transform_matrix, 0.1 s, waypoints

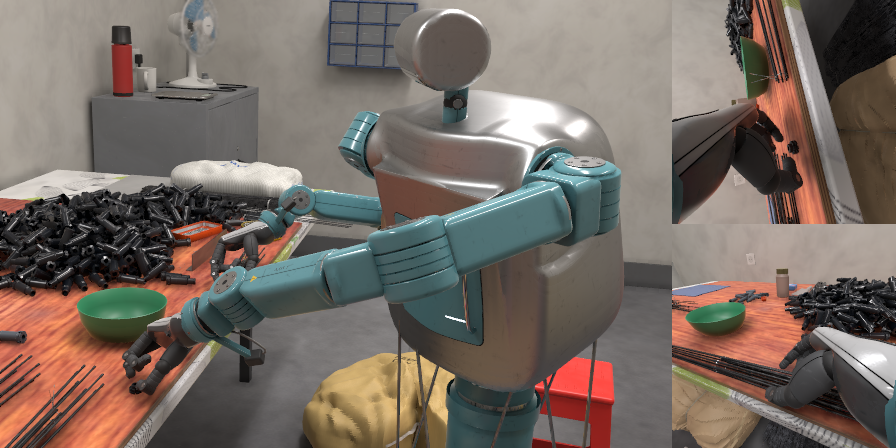R 330 -417 27, 46 49 -74, 73 -68 0, 21, tips 15 22 125, 16 72 125, 6 44 74. L 655 -116 13, 70 -4 -71, 5 100 0, 17, tips 17 -25 106, 17 -70 108, 6 -44 75. Camera 1037 902 553, -57 -78 -26, -81 58 4
right matrix: 0.505 0.732 0.458 0.330 0.546 -0.681 0.487 -0.417 0.668 0.004 -0.744 0.027; gripper: 0.021; thumb: 0.015 0.022 0.125; index: 0.016 0.072 0.125; middle: 0.006 0.044 0.074
left matrix: -0.709 0.051 0.704 0.655 0.037 0.999 -0.036 -0.116 -0.705 0.000 -0.710 0.013; gripper: 0.017; thumb: 0.017 -0.025 0.106; index: 0.017 -0.070 0.108; middle: 0.006 -0.044 0.075

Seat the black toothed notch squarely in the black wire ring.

right matrix: 0.504 0.737 0.451 0.329 0.545 -0.676 0.495 -0.417 0.670 -0.004 -0.742 0.024; gripper: 0.017; thumb: 0.015 0.025 0.125; index: 0.015 0.069 0.125; middle: 0.007 0.043 0.075
left matrix: -0.701 0.046 0.712 0.655 0.032 0.999 -0.034 -0.116 -0.713 -0.001 -0.701 0.013; gripper: 0.018; index: 0.017 -0.069 0.107; middle: 0.007 -0.044 0.074
